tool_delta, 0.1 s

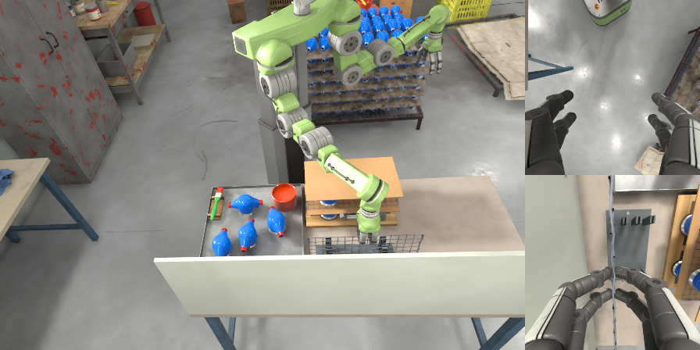R 223 1096 691, 0 100 -1, 5 1 100, 0, tips 18 -6 145, 18 9 146, -18 9 145, -18 -6 146. L 707 1052 1641, 0 100 -1, -21 1 98, 111, tips 18 64 147, 18 -64 146, -18 -64 147, -18 64 147. Base. Camera 1396, -9 73 68, 99 12 0

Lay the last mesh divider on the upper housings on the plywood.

R499503468502500500500t500530479i500456466m500457467r500544464 L500500500500500500501t500500500i500500500m500500500r500500500 B500500500
